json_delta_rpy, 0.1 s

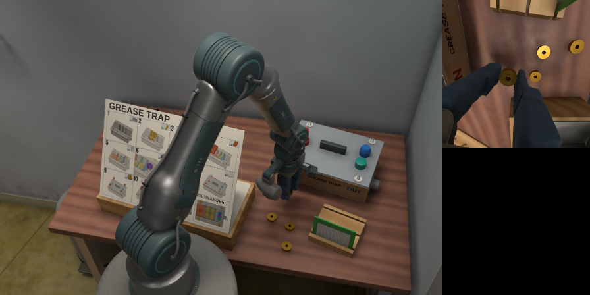R 265 -381 78, 0 0 -100, -63 78 0, 27. Base. Camera -573 -78 1197, 69 -10 -72, -20 -98 -6

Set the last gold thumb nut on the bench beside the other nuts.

{"arm": {"position": {"x": -0.2, "y": -0.4, "z": -13.3}, "rotation": {"roll": 0.2, "pitch": 0.2, "yaw": -1.9}, "grip": 0.26}}
